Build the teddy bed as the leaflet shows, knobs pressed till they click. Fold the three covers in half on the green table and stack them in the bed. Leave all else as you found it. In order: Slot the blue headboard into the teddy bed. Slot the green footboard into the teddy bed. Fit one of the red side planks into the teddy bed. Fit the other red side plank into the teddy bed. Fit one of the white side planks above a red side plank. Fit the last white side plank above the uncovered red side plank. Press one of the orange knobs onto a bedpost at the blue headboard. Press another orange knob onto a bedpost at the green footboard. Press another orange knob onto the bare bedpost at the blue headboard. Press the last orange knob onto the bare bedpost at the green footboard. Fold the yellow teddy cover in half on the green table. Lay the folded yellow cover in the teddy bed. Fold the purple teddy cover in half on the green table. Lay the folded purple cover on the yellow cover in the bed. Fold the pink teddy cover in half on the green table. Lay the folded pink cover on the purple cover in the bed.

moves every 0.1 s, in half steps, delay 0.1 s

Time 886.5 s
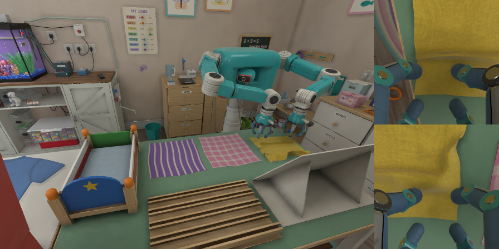C530 R605624444500600500420500560044t500471623i528500623m500529623r472500623e533560451 L649626447500600500440500420045t500529623i529500623m500471623r471500623e705560492

R498508538500502500500 L486510530
R498520530 L490522525
R500530524500502500500 L491532520500502500500
R499536519 L491536516
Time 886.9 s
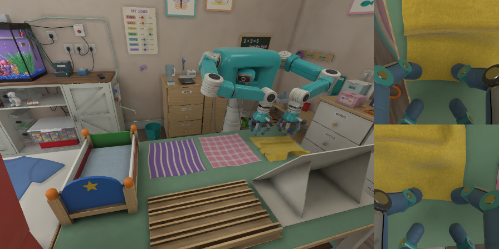C530 R604626452500600500421500561044t500471623i528500623m500529623r472500623e532562451 L646628454500600500439500421045t500529623i529500623m500471623r471500623e706562492

R497534515 L495532511500502500500
R499526509 L497524508
R500516507 L499514504
R500508503500502500500
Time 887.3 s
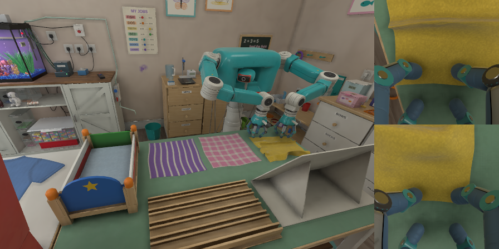C530 R604632455500600500421500562044t500471623i528500623m500529623r472500623e533566452 L645634456500600500438500421045t500529623i529500623m500471623r471500623e705565493

R499502502
hold
hold
L499502502
R500504500 L499504502
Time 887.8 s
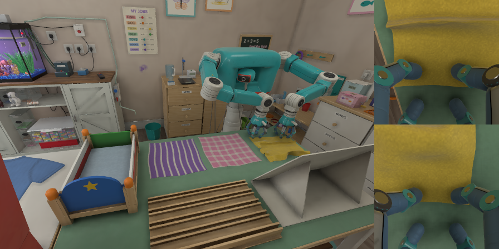C530 R604633455500600500422500562044t500471623i528500623m500529623r472500623e533566452 L645635457500600500438500421045t500529623i529500623m500471623r471500623e705566493

L499506502
R500506503 L499506502
R500506503 L499506502
R499506502
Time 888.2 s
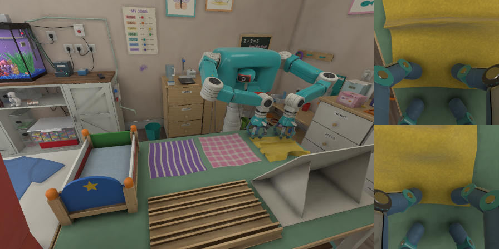C530 R604634455500600500422500562044t500471623i528500623m500529623r472500623e533567452 L645636457500600500438500422045t500529623i529500623m500471623r471500623e705566493

R498506503 L499504504
R497506505500498500500 L499506509
R496506509 L497506515500498500500
R492506514502498501500 L493506520500496500500
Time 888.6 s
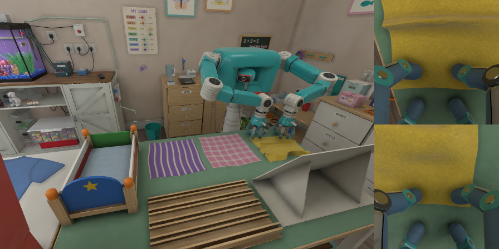C530 R604634455500600499421501562044t500471623i528500623m500529623r472500623e533567452 L645636457500600500438500421045t500529623i529500623m500471623r472500623e705566493

R491506516502496501500 L494504523
R492506514 L494506523502498501500
R492504514502496501500i501500501 L494506523502496501500
R491506516 L493504524i500500501
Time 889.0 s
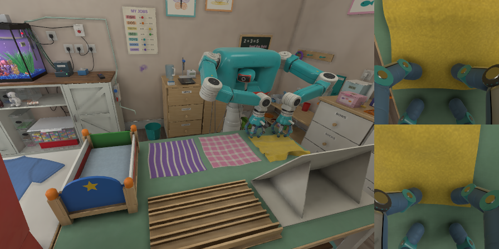C530 R603634458500600500420500560044t500471623i528500623m500529623r472500623e532567452 L643636461500600499440499420044t500529623i529500623m500471623r472500623e706567494

R491506516500498500500 L494504523501496498500
R491504516500496500500 L494506523t500500501
R492506514 L494506523500496500500
R492506514502498501500 L494504523
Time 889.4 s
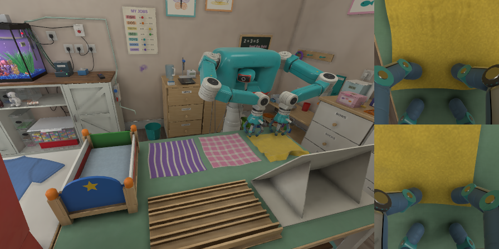C530 R601634460500600499418501558044t500471623i529500623m500529623r472500623e530567452 L642636466500600499442500419044t500529623i529500623m500471623r472500623e706567494

R492504514502498501500 L495504524502496501500
R492504514502496501500 L494506523
R492506514t500501499 L494506523502496501500t500500499
R491506516501496498500 L494504523
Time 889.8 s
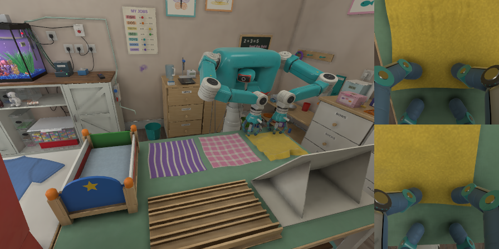C530 R600634463500600499417500556044t500471623i529500623m500529623r472500623e530567452 L640636470500600499444499417045t500529624i529500623m500471623r472500623e707568495

R491504516 L494506523501498498500
R492504514502498501500 L494506523501496498500
R494506513502498501500t500499501 L495504521
R495506511500498500500 L496504517502498501500
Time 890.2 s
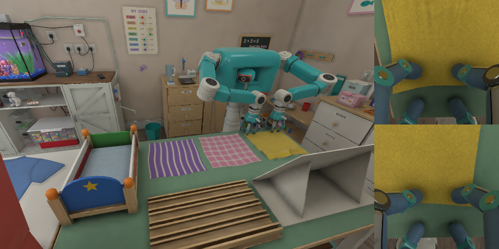C530 R599634466500600500416500554043t500472622i529500623m500529623r472500623e529567453 L639636474500600500446500416045t500529623i529500623m500471623r472500623e707569495

hold
hold
Ri501500500
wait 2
R499498502 L500500503
R499490502 L500492503
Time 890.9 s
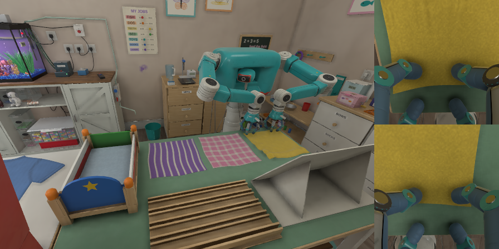C530 R598634466500600499416501554044t500471623i529500623m500529623r472500623e528568453 L639636476500600500446500416045t500529623i529500623m500471623r472500623e707569495

R500482497i500500501 L501482498
R502476494i499500500 L502476494
R504480488i499500500 L504478488
R504486481500498500500 L505486482
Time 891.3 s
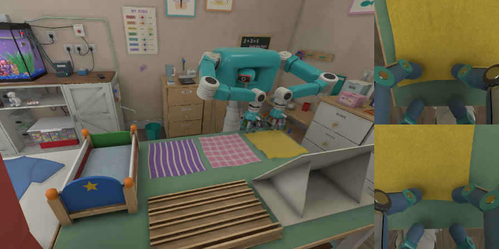C530 R598631466500600500416500554044t500471623i529500624m500529623r472500623e528565452 L639632475500600500446500416045t500529623i529500624m500471623r472500623e707567495

R504492471 L510492473500498500500
R507494463 L510494465
R507496456 L512494459
R507496451 L515496454500498500500
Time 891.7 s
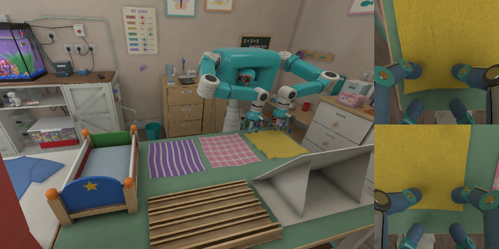C530 R600628459500600500415500553044t500471623i529500623m500529623r472500623e528563452 L641629469500600500447500415045t500529623i529500624m500471623r472500623e707565494

R507498449500498500500 L516498453
R509498450 L515498452
R509500453 L513498453500500500500
R508500454 L511500456
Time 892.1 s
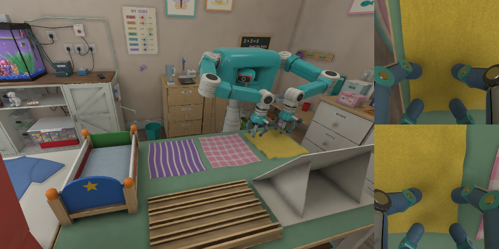C530 R601627448500600500415500552044t500471623i529500623m500529623r472500623e530562451 L644628459500600501448501415045t500529623i529500624m500471623r472500623e706563493

R507508459 L510508461
R509516460 L510518461
R507524469 L507524469
R506526477 L505526479
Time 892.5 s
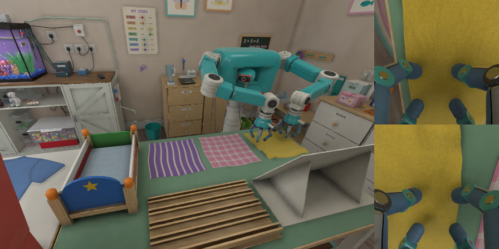C530 R603628438500600500415500552044t500471623i529500623m500529623r472500623e533562451 L647630449500600501448501415045t500529623i529500624m500471623r472500623e703564492

R502524490 L502524490
R501520496 L501520496
R498514499 L501512498
hold
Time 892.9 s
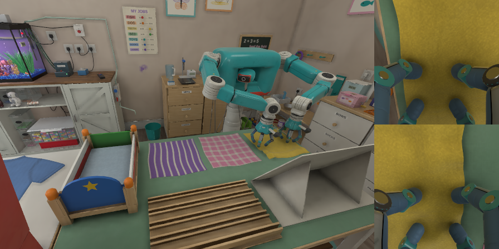C530 R604633435500600500415500552044t500471623i529500623m500529623r472500623e535565452 L647635446500600501448501415045t500529623i529500624m500471623r472500623e701566491

hold
hold
R502504501 L499504502
R502506501 L499506502
R499508502 L499508502
